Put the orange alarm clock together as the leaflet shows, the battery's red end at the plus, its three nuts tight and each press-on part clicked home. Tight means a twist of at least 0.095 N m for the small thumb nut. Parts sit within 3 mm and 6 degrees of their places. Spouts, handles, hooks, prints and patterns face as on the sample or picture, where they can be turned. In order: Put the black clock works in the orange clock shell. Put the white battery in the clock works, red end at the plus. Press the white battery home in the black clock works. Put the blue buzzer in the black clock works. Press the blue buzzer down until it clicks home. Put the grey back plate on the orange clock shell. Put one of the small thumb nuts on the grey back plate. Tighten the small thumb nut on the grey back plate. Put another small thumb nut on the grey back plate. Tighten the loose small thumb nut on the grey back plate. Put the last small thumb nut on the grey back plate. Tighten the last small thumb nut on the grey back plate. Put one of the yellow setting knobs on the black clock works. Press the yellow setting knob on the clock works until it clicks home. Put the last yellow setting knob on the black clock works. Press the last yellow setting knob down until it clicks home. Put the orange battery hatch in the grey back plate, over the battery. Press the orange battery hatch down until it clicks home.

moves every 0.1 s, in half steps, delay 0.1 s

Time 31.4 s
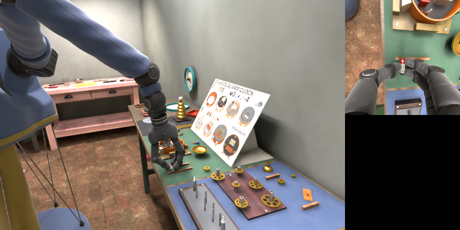C519 R491614437514599504595485529008t500485676i515515678m485516677e401459398

hold
hold
R499498502500500497500t500499500i500501500m500499500
R500498503t500498500i500501500m500499500
R500498503i500501500m500500501
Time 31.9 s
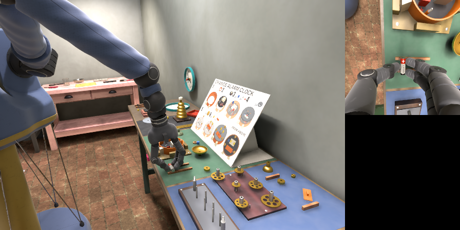C519 R491615438515599504594484529013t500482676i515517678m485517677e400460397

Ri500501500
Rt500499500
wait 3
R500498503
hold
R499498504t500499501
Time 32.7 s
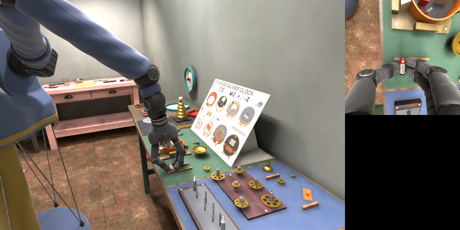C519 R491615438515599504594484529015t500481676i515518678m485518678e401460397

hold
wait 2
Rt500506500i500495500m500495500
hold
Rt500506500m500495500
Rt500502499i500499500m500498499
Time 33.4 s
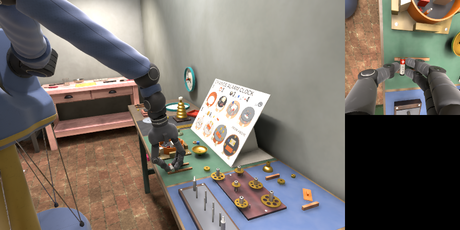C519 R491615438515599504594484529010t500483677i515515678m485516679e401460397

Rt500505497i500497498m500496498
Rt500509496i500494497m500493497
Rt500511496i500492497m500492497
Rt500510496
hold
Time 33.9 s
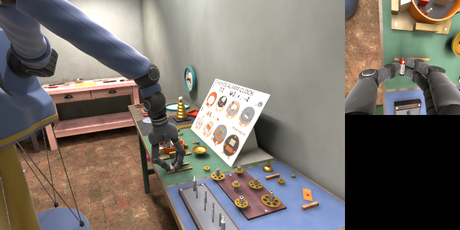C519 R491615438515599504594484529008t500485677i515515678m485515678e401460397

hold
R499480502500496500500
R498462506498488499500
R493460515494468501500
R492468527492446501500
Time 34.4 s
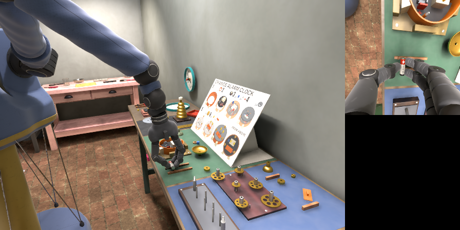C519 R491609439515599504590485540008t500485676i515515678m485515678e400455400

R493478535489432501500
R492484539489424501500
R495482539490420503500
R496480538490416503500e537470541
R496478538490410503500
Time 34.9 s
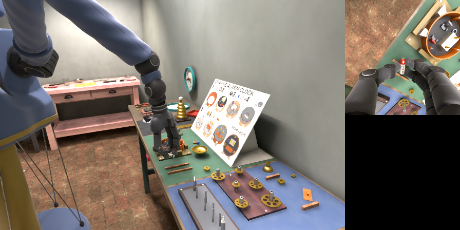C519 R489604449510599503539493592008t500485676i515515678m485515678e407443411

R496478538490406503500
R499480540492406501500
R498484542493406502500
R495486542493404502500
R495488542495406504500
